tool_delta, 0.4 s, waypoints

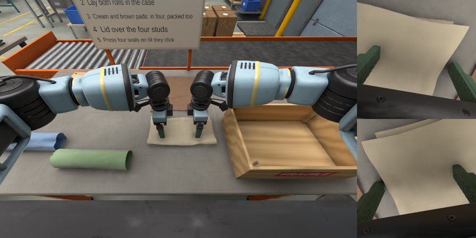R 79 462 320, 1 100 -2, 0 -2 -100, 104. L -67 461 319, 0 100 0, 1 0 100, 104. Base. Head 0 53. Camera 478, 0 80 60, 100 0 0

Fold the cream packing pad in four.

R476498503503500500499 L526502503497500500499 B500500500 E498500
